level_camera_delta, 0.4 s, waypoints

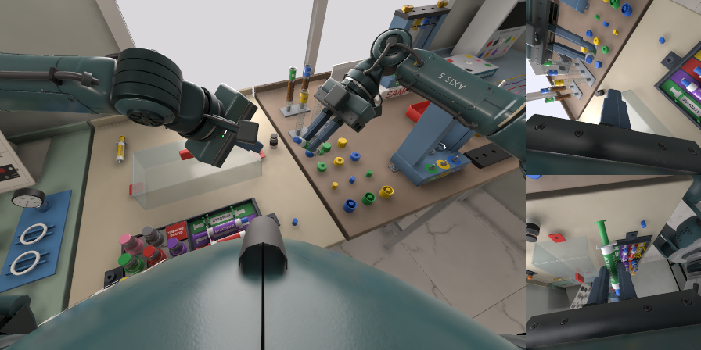R 101 315 337, -61 71 -34, 49 0 -87, 15. L -15 283 292, 51 77 39, -55 63 -54, 0. Base. Head 0 52. Camera 1312, 0 79 62, 100 0 0

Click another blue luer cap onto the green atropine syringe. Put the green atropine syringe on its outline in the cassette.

R480470487513466505485 L378516467466457519500 E500499
